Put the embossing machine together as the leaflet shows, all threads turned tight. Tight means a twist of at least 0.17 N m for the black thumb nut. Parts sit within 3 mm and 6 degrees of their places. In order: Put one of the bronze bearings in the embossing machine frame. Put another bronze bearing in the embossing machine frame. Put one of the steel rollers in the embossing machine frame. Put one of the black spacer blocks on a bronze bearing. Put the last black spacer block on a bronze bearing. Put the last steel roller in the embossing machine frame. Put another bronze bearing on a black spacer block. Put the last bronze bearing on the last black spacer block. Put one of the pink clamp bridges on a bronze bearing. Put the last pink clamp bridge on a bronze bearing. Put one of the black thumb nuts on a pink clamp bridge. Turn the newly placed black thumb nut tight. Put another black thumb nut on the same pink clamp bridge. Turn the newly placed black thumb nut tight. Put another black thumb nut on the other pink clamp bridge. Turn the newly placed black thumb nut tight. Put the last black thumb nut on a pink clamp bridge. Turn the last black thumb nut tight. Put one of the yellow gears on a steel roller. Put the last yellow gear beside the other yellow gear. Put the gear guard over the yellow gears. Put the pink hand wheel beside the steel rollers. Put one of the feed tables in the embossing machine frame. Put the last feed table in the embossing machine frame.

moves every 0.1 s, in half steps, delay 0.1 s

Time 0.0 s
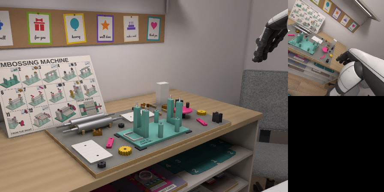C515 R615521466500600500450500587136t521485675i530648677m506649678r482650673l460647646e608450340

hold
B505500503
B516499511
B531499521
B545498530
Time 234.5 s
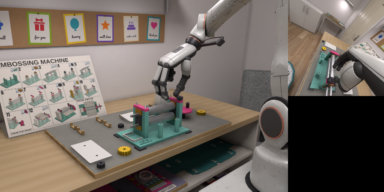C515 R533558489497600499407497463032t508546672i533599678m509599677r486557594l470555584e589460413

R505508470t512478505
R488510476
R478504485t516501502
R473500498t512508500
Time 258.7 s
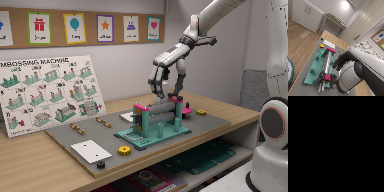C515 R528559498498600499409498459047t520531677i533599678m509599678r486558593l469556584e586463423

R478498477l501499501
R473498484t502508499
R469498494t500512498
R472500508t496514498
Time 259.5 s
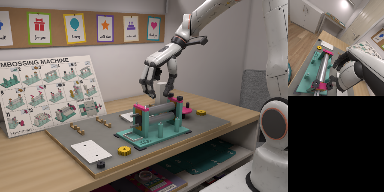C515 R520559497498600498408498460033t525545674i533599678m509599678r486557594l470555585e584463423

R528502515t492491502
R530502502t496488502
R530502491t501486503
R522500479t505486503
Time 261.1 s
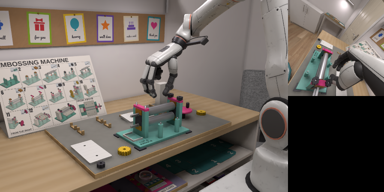C515 R521559499498600498408497460027t525551673i533599678m509599678r486557594l470555585e584464425

R533500494t491479504
R526500481t498474505
R517504475t502472506
R506506475t505472506
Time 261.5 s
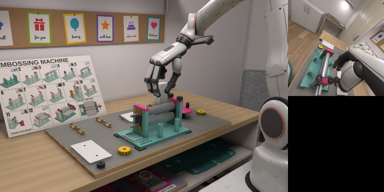C515 R525558497497600499409497460032t506546672i533599678m509599678r486557594l470555585e585463423

R495510474t510477504
R485514484t515486503
R479516495t519493502
R480516508t522501502
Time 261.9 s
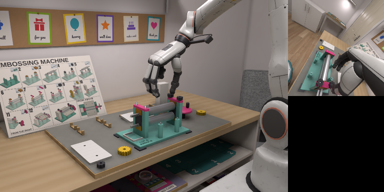C515 R523557494499600501409499459059t509519676i533599678m509599678r486557594l470555585e586462419

R487518515t521507501
R497518520t518513501
R507518519t513516500
R518518513t509518500
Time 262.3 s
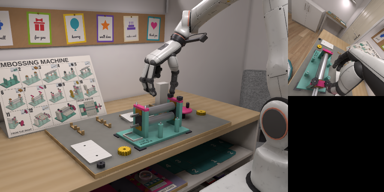C515 R521557499500600501409501459060t527519678i533599678m509599678r486557594l470555585e584463423

R524518505t505517499
R524518493t503514499
R523518483t501510499
R516518473t501507499
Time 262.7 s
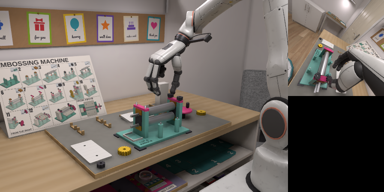C515 R525557500500600500409500459043t527535677i533599678m509599678r486557594l470555585e584464424

R506516469t500504499
R493516473t501502500
R484516474t504503500
R476516481t506505500
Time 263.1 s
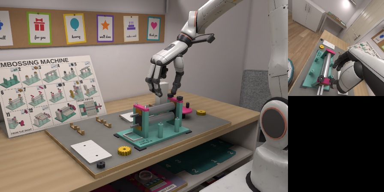C515 R526557496499600501409500460046t519532677i533599678m509599678r486557594l470555585e586462420

R472518491
R474518505t508514499
R480518514t506520498
R490520518t502524497
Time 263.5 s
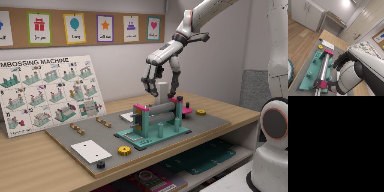C515 R522557496501600501408501460057t526521678i533599678m509599678r486557594l470555585e585463421

R501520518t498526496
R511518514t495527496
R514516509t491512498i500497500m500498500
R508506503t490501499i500495500m500495500
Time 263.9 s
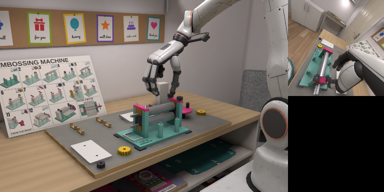C515 R524557500501600500408501460046t531532677i533599678m509599678r486557594l470555585e584464424

R503494500t492496500i500495500
R513484502i500495500m500495500
R527482502t498498501i500499500m500499500
R537492501t500507499i500497499m500498499r500500499l500500499
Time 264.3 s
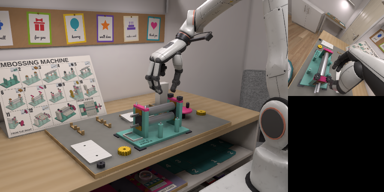C515 R526555500499600499408498460042t522530676i533593678m509594678r486557594l470555585e585464424

R535506499t500503500i500498500m500498500r500501500
R523522500t500506500m500497500
R508530500t499504501
R501520499t499505500l500500501
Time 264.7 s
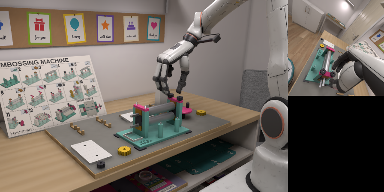C515 R532557501498600499408497460034t522536677i533591678m509591678r486557594l470555584e587463424

R500506497t500505500
Rt501508498i500496499m500497499r500500498l501500499
Rt500502500i500499500m500500501r500499500l501500500
R501498499500504500500t500504499i500498500m500498500r500500499l501500499
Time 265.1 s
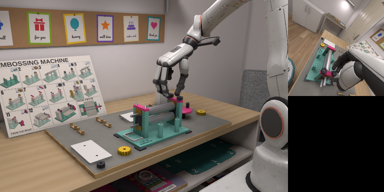C515 R532559500498600498408497460025t522543676i533589678m509589677r486558593l470555584e586464424

R501500499500528500500t499499501i500502501m500502501r500500501l500500501
R501500499500550500500t500501500i500498500m500497500
R502498496500538500500t500503501i500495500m500495500
Rt500504500i500494500
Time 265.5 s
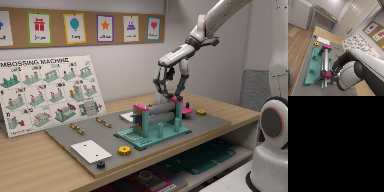C515 R532559500498600498402498482024t521543676i534589678m509589678r486557594l470555585e588462419

R501498499503502500500t500504500i500494500m500500499
Rt500505500i500500499m500501500
Rm500501500
Rt500499500i500497499
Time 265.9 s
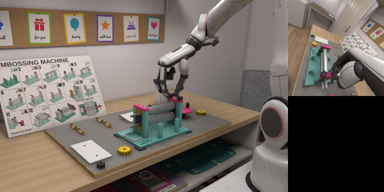C515 R532559500498600499401498485017t522548677i534586678m509588678r486557594l470555585e589461416

Rt500507497i499491498m500495498r500500498l500501498
Rt501515495i498487497m500491496r500500496l501501496
Rt502519494i497488497m499491496r500500496
Rt502520493i497488496m499491496r500500496l501501496
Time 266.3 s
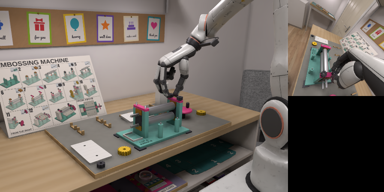C515 R532559500498600499401498485014t522550676i534584678m509586677r486557591l470556582e589461416

Rt502518494i498489496m499492497r500500496l501501496
R501498501500506500500t501517494m500493497r500500496
R500498500500530500500t502519494i498488496m500491497r500501496l500501497
R501498499500556500500t502522493i497487496m500490496r500501496l500501497
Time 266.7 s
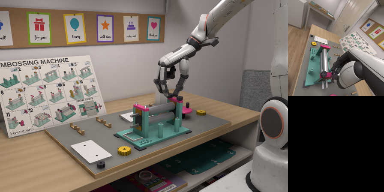C515 R532559500498600499401498490013t522550676i535583678m508586677r486557586l470557578e589461416

R501498499501568501500t502523492r500501496l500501497
R500498497503570500500i497486495r499501496l500501497
R500498497503564500500l500501497
R501498499503556500500
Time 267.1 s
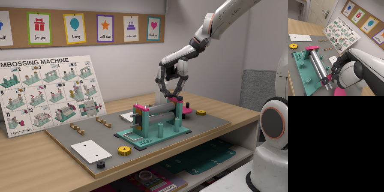C515 R532559500498600499408498539012t521551676i535583678m509586677r486559582l469559574e592459401

R501500499501550499500r500502498
R501500499501544499500
R501500499501540499500
R501500499501538499500
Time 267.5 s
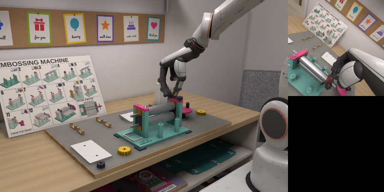C515 R532559499498600500429498570012t521551676i535583678m509586677r486560580l469559572e595459391

R501498501501526499500
hold
hold
R503500500500514500500
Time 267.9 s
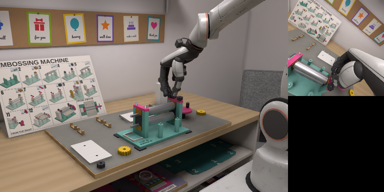C515 R531559499498600501440498580012t521551676i535583678m509586677r486560580l469559572e597459387

R503500500500528500500
R503500500501534499500
R503500500500534497500
R503498500499534499500
